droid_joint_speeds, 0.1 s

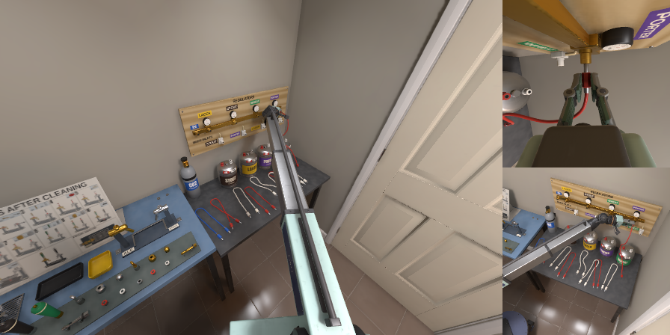R joints 1 98 275 282 -49 -37 -30, 1248 -118 424, 84 -47 -28, 18 -26 95, 15. Torso joints 603. Head -4 38. Camera 41 164 865, 78 -5 -62, -6 -100 0

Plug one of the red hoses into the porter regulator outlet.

[-0.02, -0.01, 0.014, 0.014, -0.02, -0.01, 0.02, 0.92, 0.000, 0.00, 0.00]
